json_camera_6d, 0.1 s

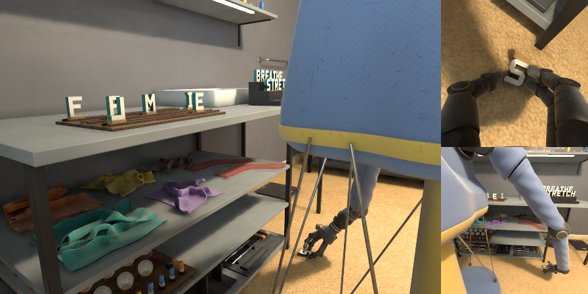R 475 551 1550, -57 75 33, 6 -37 93, 49, tips 0 -36 177, 15 35 178, -15 35 178. Base. Camera 906, -2 -98 -21
{"arm": {"position": [0.475, 0.551, 1.550], "rotation": [-0.818, -0.552, -0.161, 0.064, -0.366, 0.929], "gripper": 0.049, "thumb": [0.000, -0.036, 0.177], "index": [0.015, 0.035, 0.178], "middle": [-0.015, 0.035, 0.178]}, "base": [0.000, 0.000, 0.000]}

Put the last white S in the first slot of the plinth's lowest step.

{"arm": {"position": [0.472, 0.557, 1.553], "rotation": [-0.820, -0.550, -0.160, 0.067, -0.370, 0.927], "gripper": 0.048, "thumb": [0.000, -0.036, 0.177], "index": [0.015, 0.035, 0.178], "middle": [-0.015, 0.035, 0.178]}, "base": [0.000, 0.000, 0.000]}
